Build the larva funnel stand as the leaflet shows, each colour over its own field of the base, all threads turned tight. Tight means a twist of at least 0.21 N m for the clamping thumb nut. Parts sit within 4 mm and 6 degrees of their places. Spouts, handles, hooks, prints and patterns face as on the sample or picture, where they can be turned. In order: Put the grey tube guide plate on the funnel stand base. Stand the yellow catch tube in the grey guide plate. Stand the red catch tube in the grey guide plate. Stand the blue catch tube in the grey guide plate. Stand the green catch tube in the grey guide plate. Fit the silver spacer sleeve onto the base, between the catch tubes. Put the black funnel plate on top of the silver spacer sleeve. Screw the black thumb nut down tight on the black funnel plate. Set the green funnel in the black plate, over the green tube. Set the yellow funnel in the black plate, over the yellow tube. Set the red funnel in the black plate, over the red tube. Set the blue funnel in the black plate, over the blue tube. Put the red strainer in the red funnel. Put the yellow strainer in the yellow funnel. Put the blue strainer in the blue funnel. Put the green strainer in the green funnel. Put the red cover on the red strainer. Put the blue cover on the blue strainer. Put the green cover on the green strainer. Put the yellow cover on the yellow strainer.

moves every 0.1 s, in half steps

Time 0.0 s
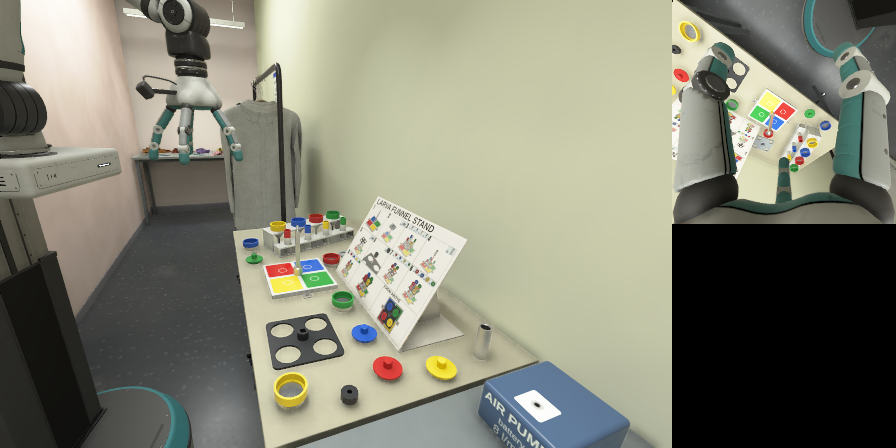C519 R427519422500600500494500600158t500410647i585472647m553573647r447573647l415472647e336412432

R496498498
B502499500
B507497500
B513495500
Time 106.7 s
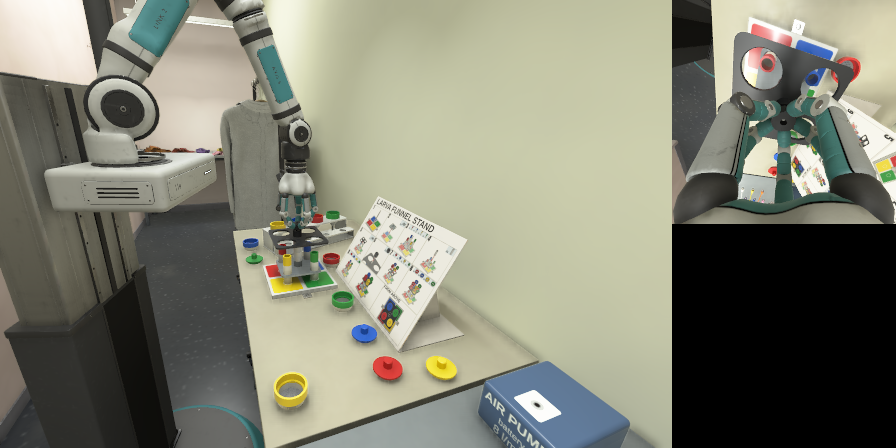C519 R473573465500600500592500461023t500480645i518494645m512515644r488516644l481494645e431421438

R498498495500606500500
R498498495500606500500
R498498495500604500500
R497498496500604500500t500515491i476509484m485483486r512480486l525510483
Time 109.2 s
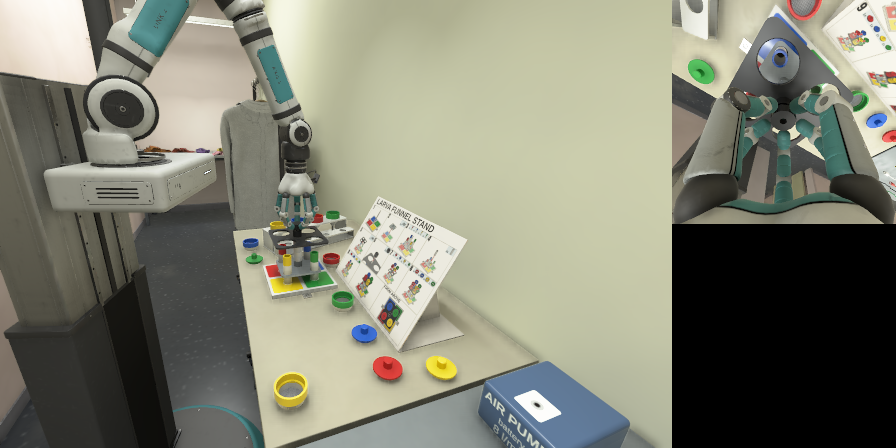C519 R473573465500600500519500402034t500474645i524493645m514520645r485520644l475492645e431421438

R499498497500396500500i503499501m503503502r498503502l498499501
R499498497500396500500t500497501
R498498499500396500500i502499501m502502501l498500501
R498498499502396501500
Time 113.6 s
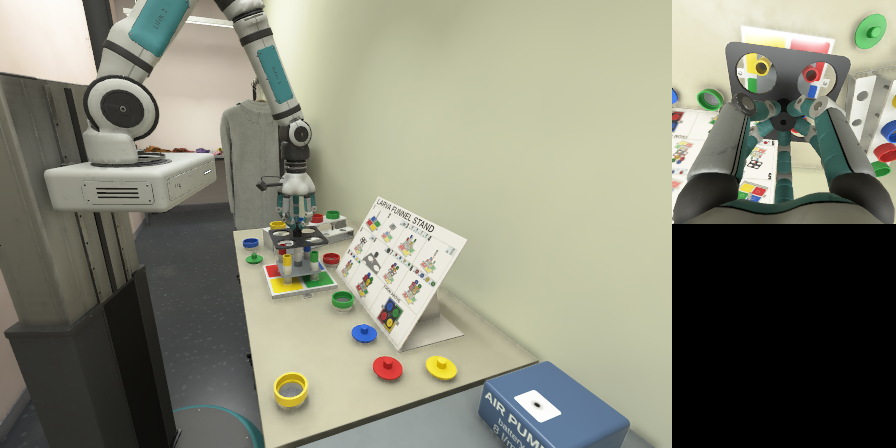C519 R473573465500600500554500584023t500480646i518495646m511516646r489516646l480494646e431421438

R498498495500604500500
R498498495500604500500
R498498495500604500500
R498498495500604500500
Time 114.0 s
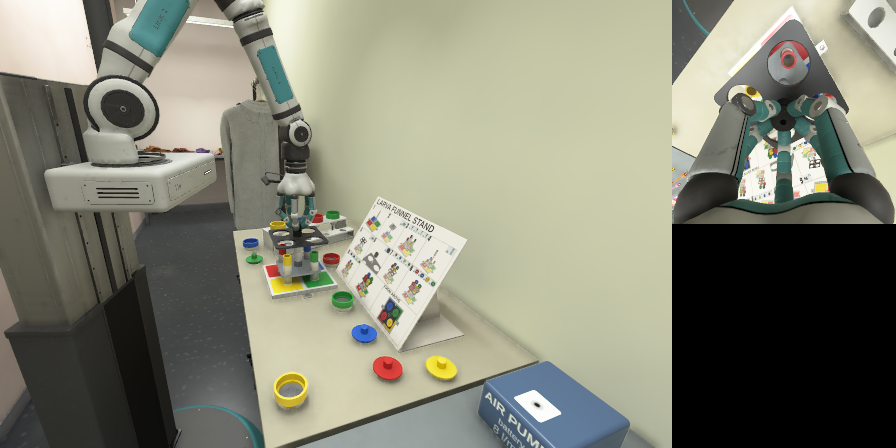C519 R473573465500600500598500521023t500480646i519495646m511515646r489516646l481494646e431421438

R498498495500606500500
R498498495500606500500
R496498494500604500500
R496498494500604500500
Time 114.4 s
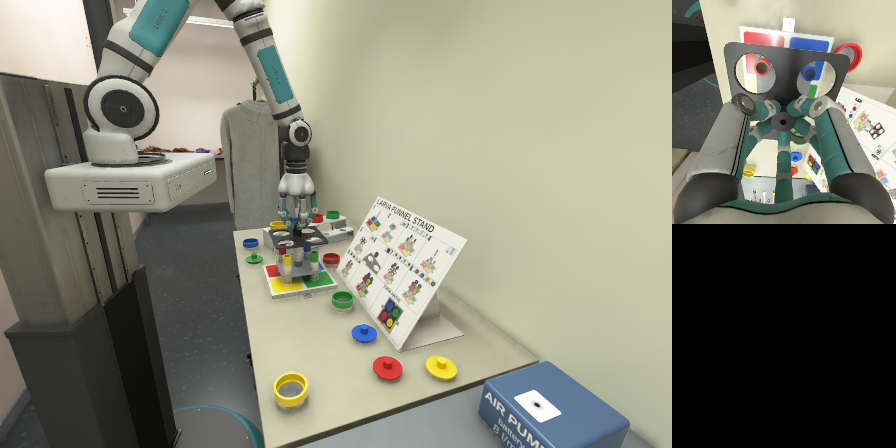C519 R473573465500600500583500444023t500480646i519494646m511515646r489516646l481493646e431421438

R496498494500604500500t500520488m482478481r515475481
R495498496500604500500
R495498496500606500500
R495498496500606500500
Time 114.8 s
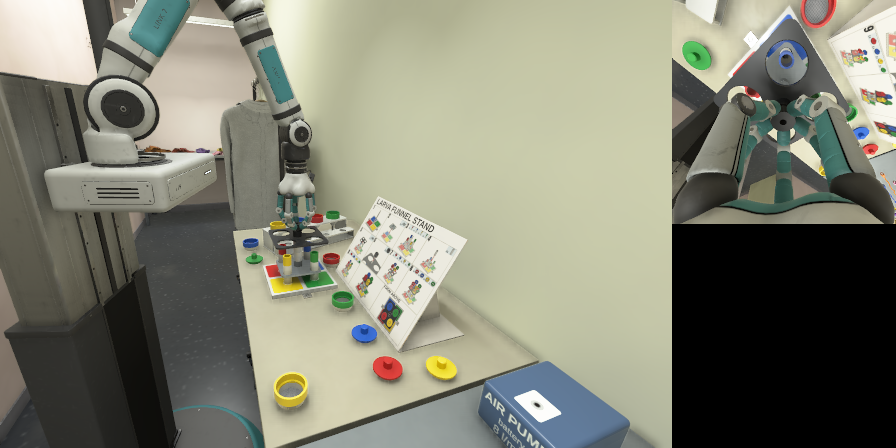C519 R473573465500600500518500402023t500480646i518494646m511515646r488516646l480493646e431421438

R495498496500604500500
R497498496500604500500
R497498496500602500500
R497498496500584500500
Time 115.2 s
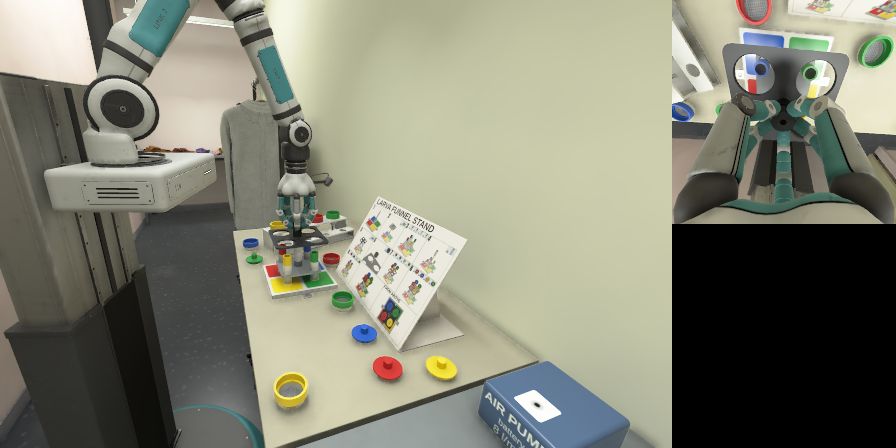C519 R473573465500600500445500417023t500480646i518494646m511515646r488516646l480493646e431421438

R497498496500562500500
R497496496500534500500
Rt500517490i477508485m484481484r513477484l526507484
Rt500515492i480507488m486484487r511480487l522506487
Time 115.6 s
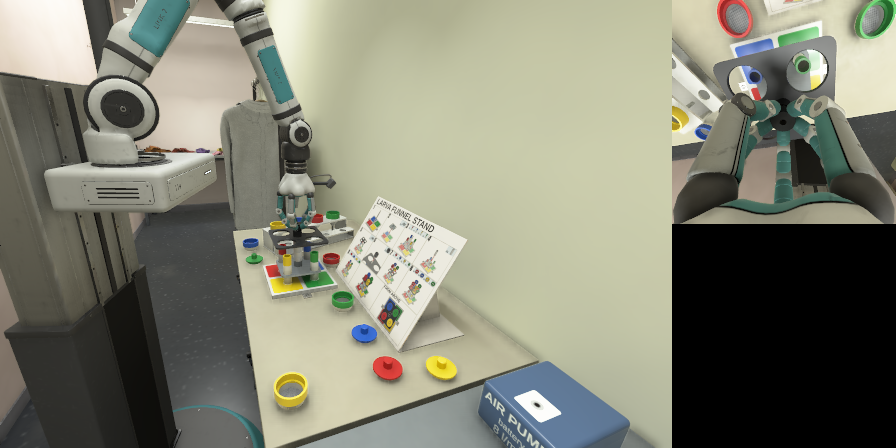C519 R473573465500600500428500430023t500479646i518494646m511515646r488516646l480493647e431421438

Rt500514492i482506489m487485488r511481488l521506488
Rt500511495i486505492m490488492r508486492l516505492
Rt500504498i495502497m497496497r503495497l506502497
R496498498500498500500t500500499i500499500m501500500r501500500l500501500
R496498498500496500500t500500499r500501500l500500499
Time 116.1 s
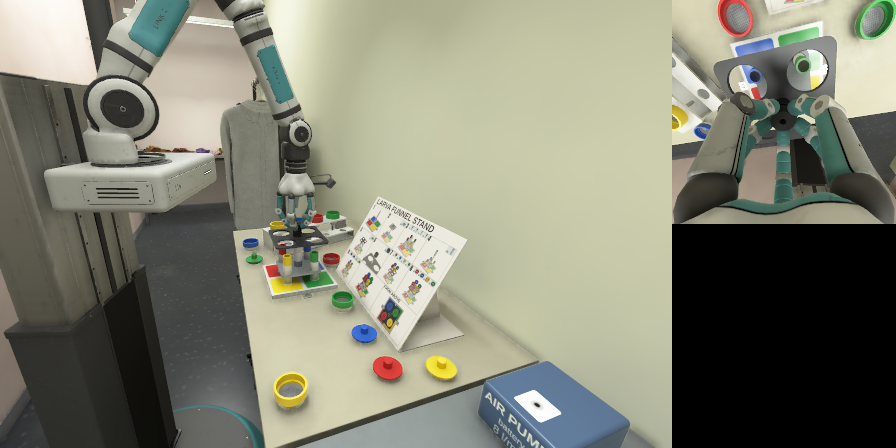C519 R473573465500600500429500430026t500478646i520494646m512516646r487516647l479492647e431421438

R498498499500494500500t500500499i500500499m500500499l500500499
R499498497500484500500t500500499i500500499m500501500l500500499
R499498497500470500500t500498500i502500500m501502500r498502500l498500500
R498498499501446498500t500493500i507498500m505506500r495507499l493498500
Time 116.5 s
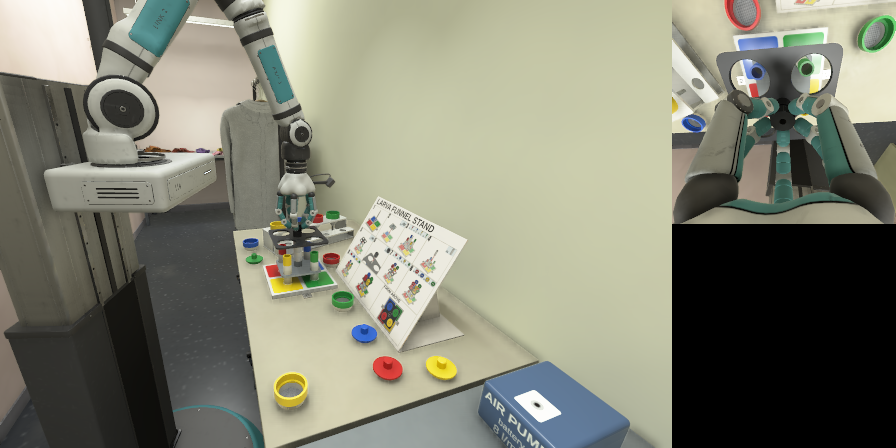C519 R473573465500600500443500418030t500475646i522494646m513518646r486518647l477492647e431421438

R498498499501424498500i507497500l493499500
R497498496500408500500t500497501r498505500l496499500
R497498496500400500500l499500500
R499498497500396500500
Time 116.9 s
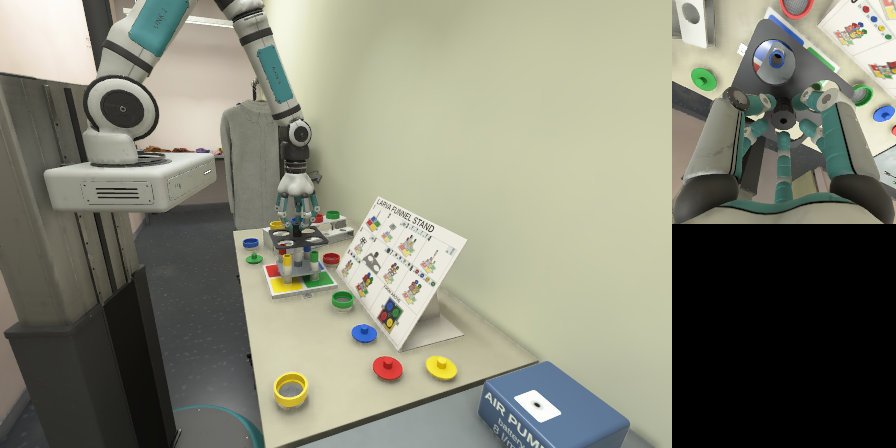C519 R473573465500600500510500401042t500471647i528491646m517523646r483524647l472491647e431421438

R498498499500396500500
R498498499500396500500
R499498497500396500500
R499498497500396500500
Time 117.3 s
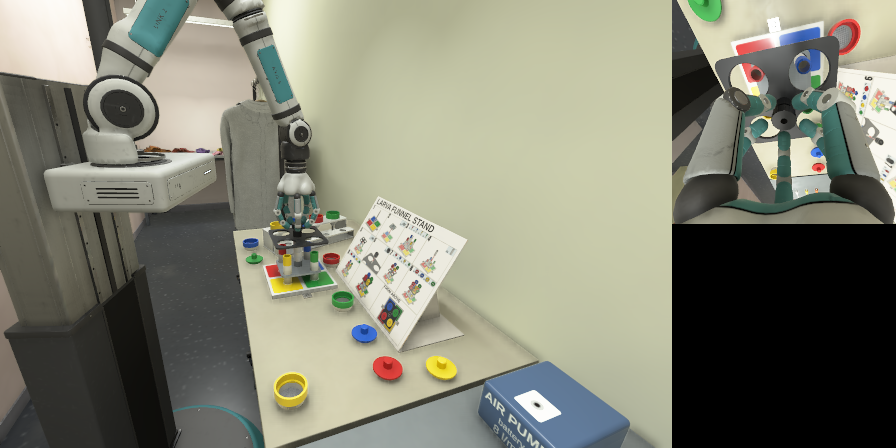C519 R473573465500600500578500437042t500471647i528491646m517523646r483524647l472491647e431421438

R497498496500396500500
R496498498500396500500
R498498499500396500500
R498498499500396500500
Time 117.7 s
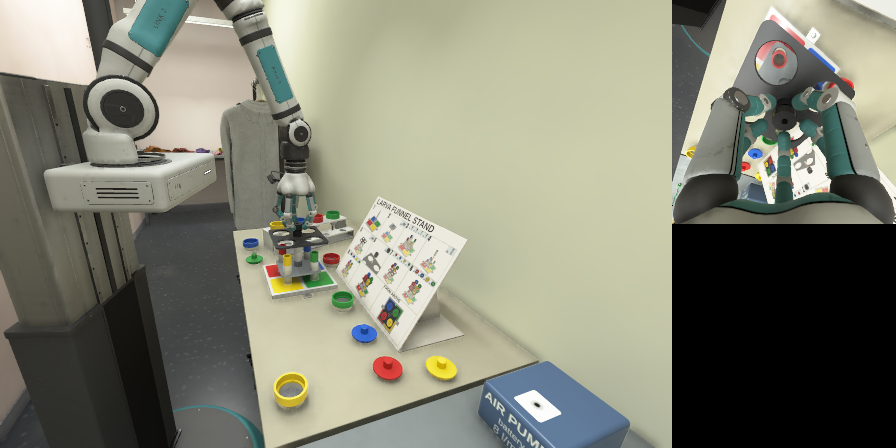C519 R473573465500600500599500512042t500471647i528491646m517523646r483524647l472491647e431421438

R499498497500396500500
R499498497500396500500
R499498497500396500500
R496498498500396500500
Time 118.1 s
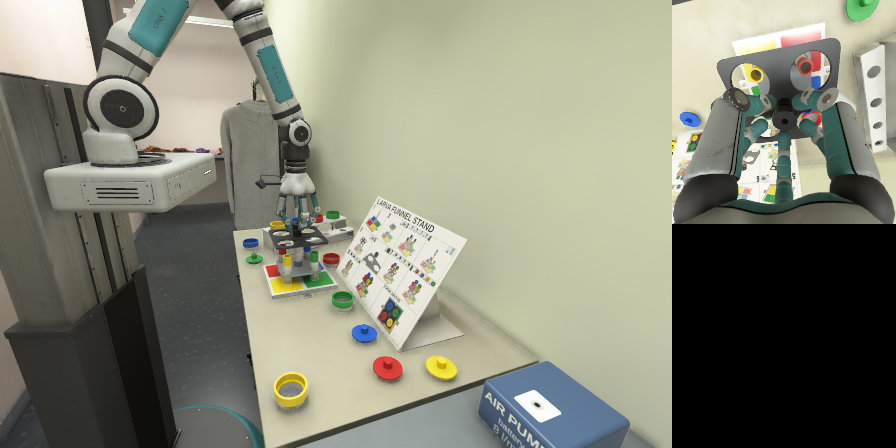C519 R473573465500600500561500579042t500471647i528491646m517523646r483524647l472491647e431421438

R496498498500396500500
R499498497500396500500
R499498497500396500500
R499498497500396500500
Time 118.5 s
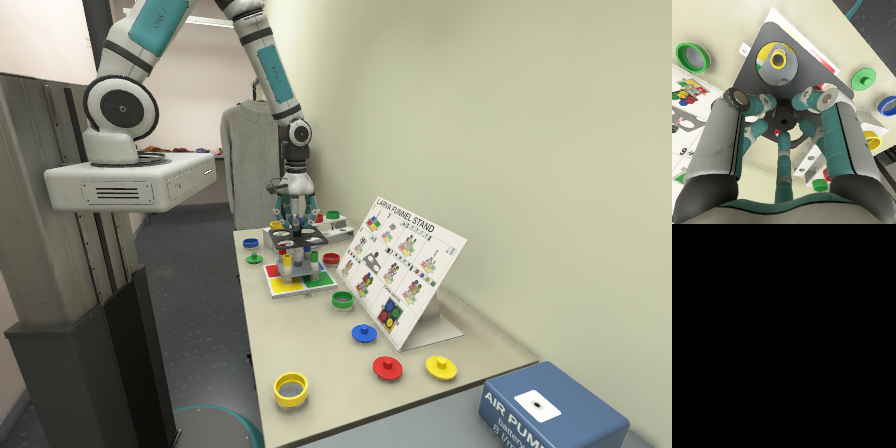C519 R473573465500600500497500600042t500471647i528491646m517523646r483524647l472491647e431421438

R496498498500396500500
R496498498500396500500
R498498499500394500500
R499498497501394498500
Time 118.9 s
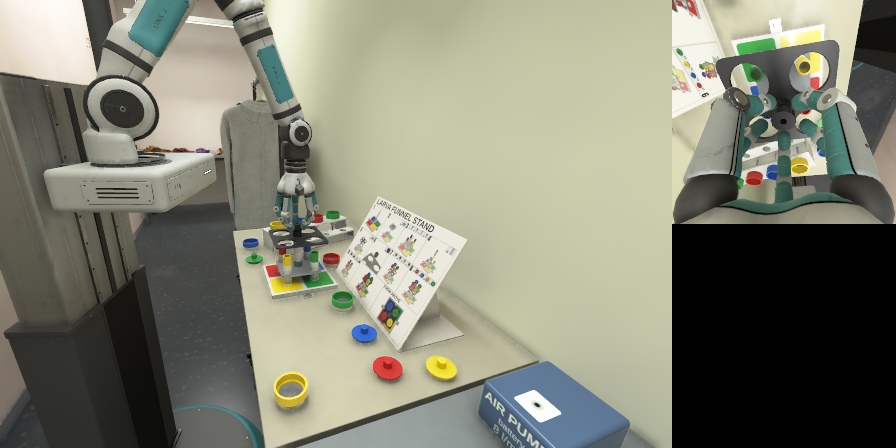C519 R473573465500600500419500559042t500471647i528491646m517523646r483524647l472491647e431421438

R499498497501396498500t500503500i499500501m499499501r501498500l502501500
R499498497500396500500t500506500i496501501m497497501r503496500l505502500
R498498499500400500500t500506500m497496500r503496500
R496500498500418500500t500506500i494502500m496495500r503496500l505502500
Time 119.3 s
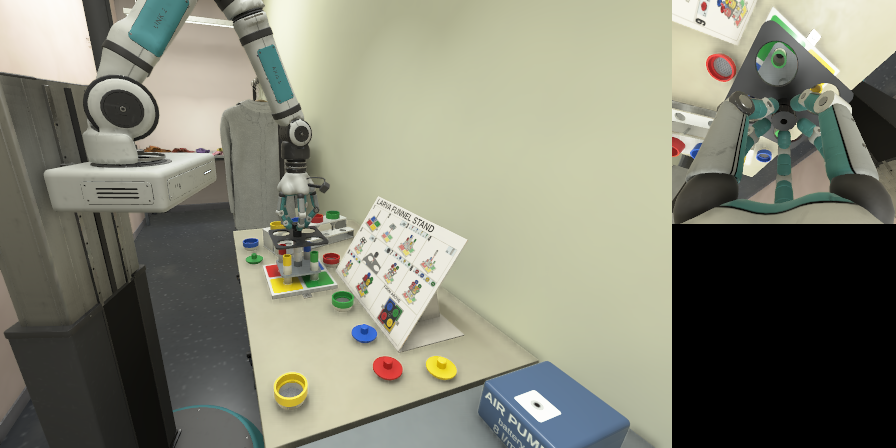C519 R473573465500600500400500495034t500476647i526491647m515521647r485521647l476492647e431421438

R497498496500438500500t500506500i494502500m496495500r503496500l505502500
R499498497500466500500t500502500i494502500m497495500r503495500l505502500
Rt500500499i494502499m496495499r503495500l503501500
Ri494502499m499498499r500499499l501500499
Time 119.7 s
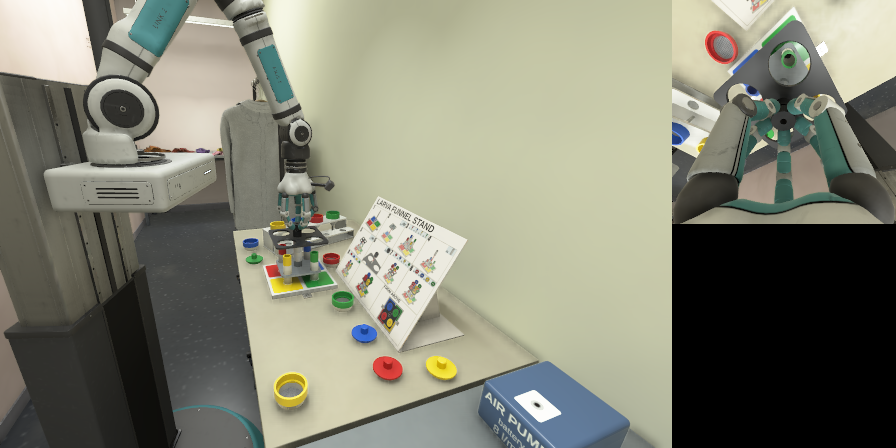C519 R473573465500600500406500467027t500478647i519493648m512517648r487518648l478493648e431421438

Rt500507497i493503496m495493496r504494496l508503496
Rt500516493i483506490m489484490r511485490l519507490
R496500498500512500500t500518491i479507486m486481486r514481487l523508486
R496500498500530500500
R497500496500554500500t500517491i478507486m485480485r513480487l523507486
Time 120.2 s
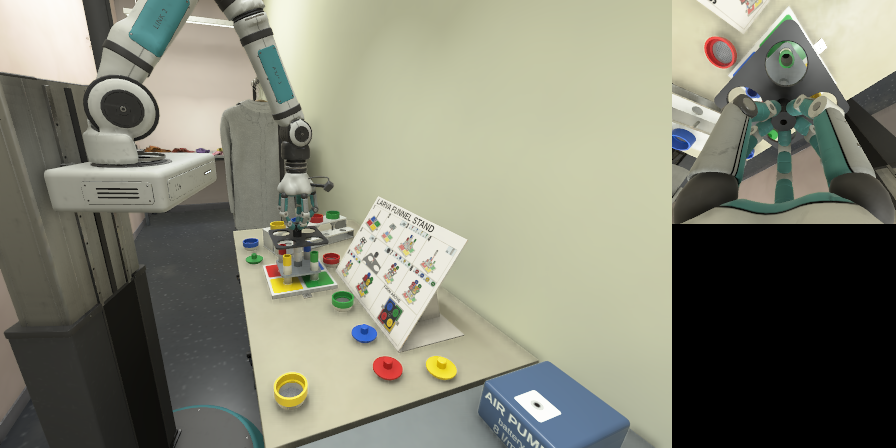C519 R473573465500600500403500477024t500480647i518493647m512516647r489517646l480494647e431421438

R497500496500576500500t500519489i476509484m483479483r514478484l525508484
R497500496500592500500t500521488i474509482m482477481r516476482l528509482
R497500496500602500500t500522487i472510481m481476480r516475481l529509481
R496500498500606500500
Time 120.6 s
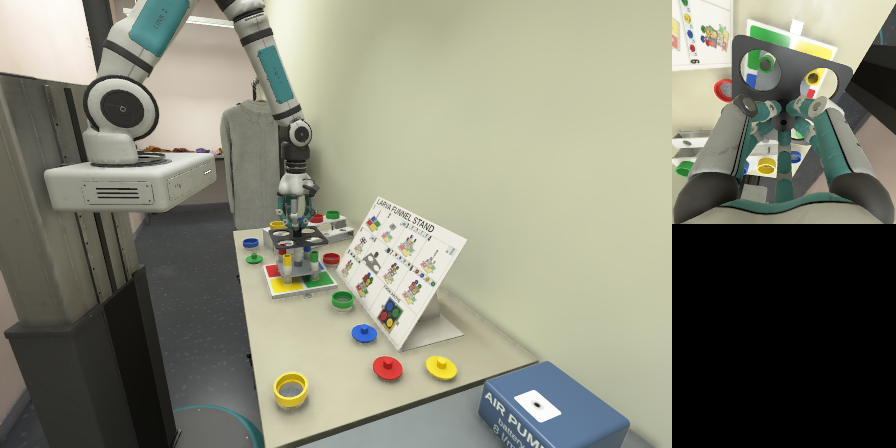C519 R473573465500600500409500542023t500481646i518494646m511516647r488517646l480494646e431421438

R498500499500604500500
R499500497500604500500
R499500497500604500500
R499500497500604500500
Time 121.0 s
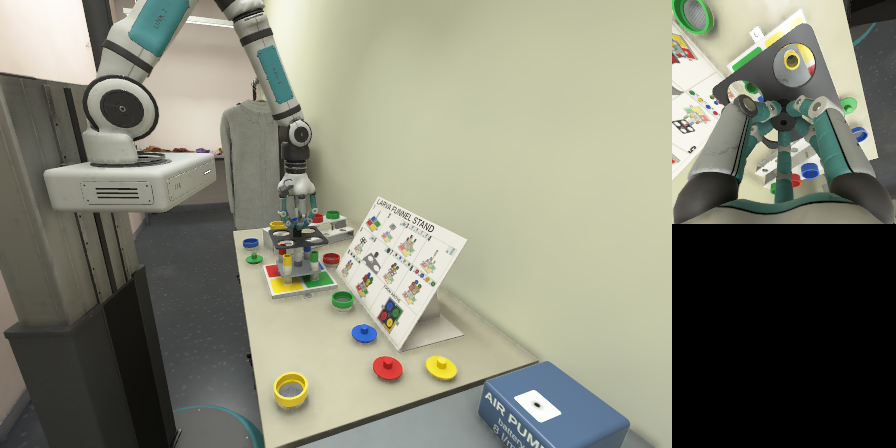C519 R473573465500600500467500594023t500481646i518494646m511516647r488517646l480494646e431421438

R499500497500606500500
R499500497500606500500
R499498497500604500500
R499498497500604500500
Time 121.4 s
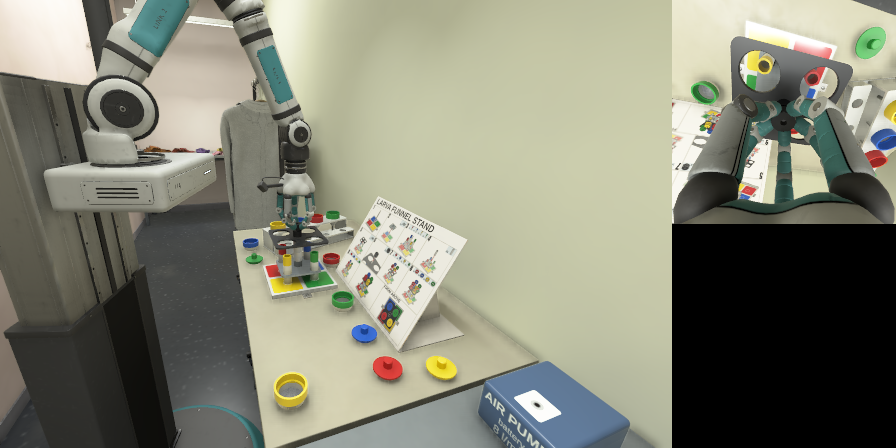C519 R473573465500600500545500590023t500481646i518494646m511516647r488517646l480494646e431421438

R500500496500604500500
R500500496500604500500
R500500496500606500500
R500500496500606500500
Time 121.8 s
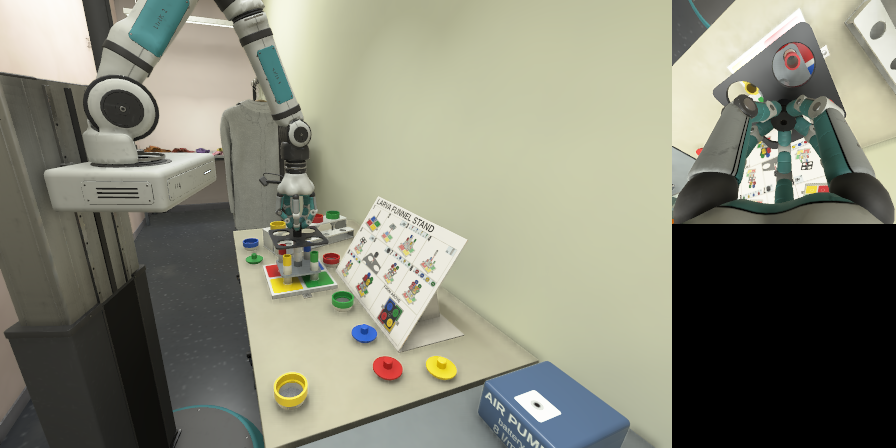C519 R473573465500600500595500530023t500481646i518494646m512516647r489517646l481494646e431421438

R498500495500604500500
R498500495500604500500
R498500495500604500500
R498500495500604500500
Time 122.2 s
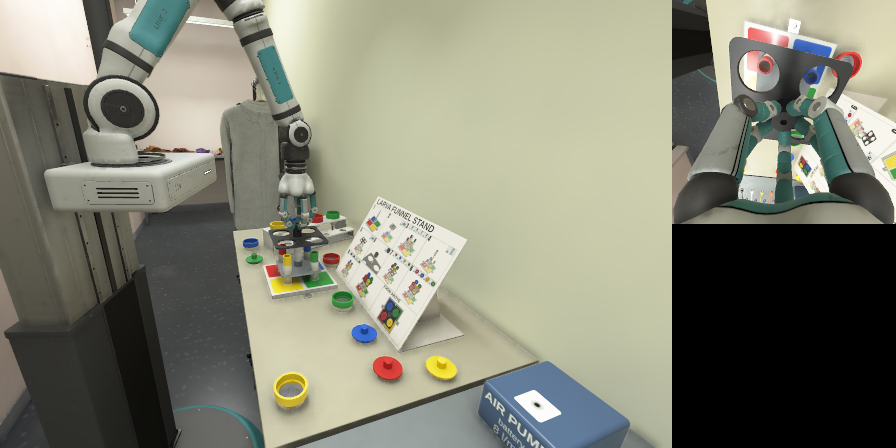C519 R473573465500600500588500453023t500481646i518494646m512516647r489517646l481494646e431421438

R498500495500604500500r515474481l528510481
R498500495500606500500
R496500494500606500500
R496500494500604500500
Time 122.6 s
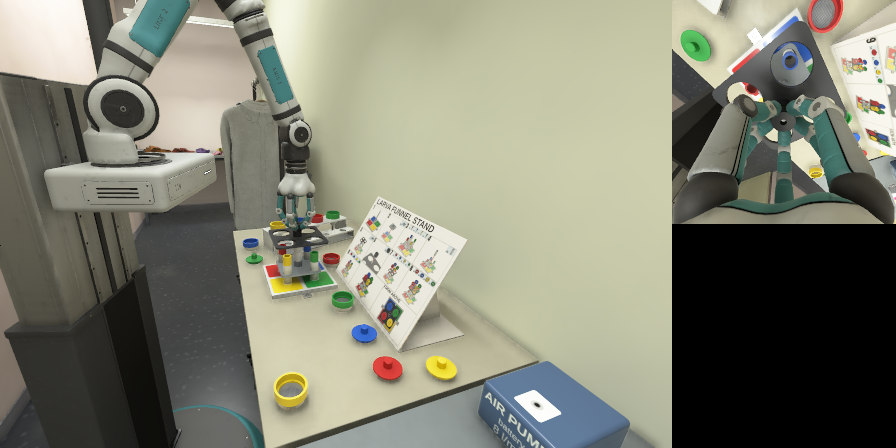C519 R473573465500600500528500404023t500481646i518494646m511516647r488517646l480494646e431421438

R495500496500604500500
R495500496500604500500
R495500496500602500500
R495500496500584500500
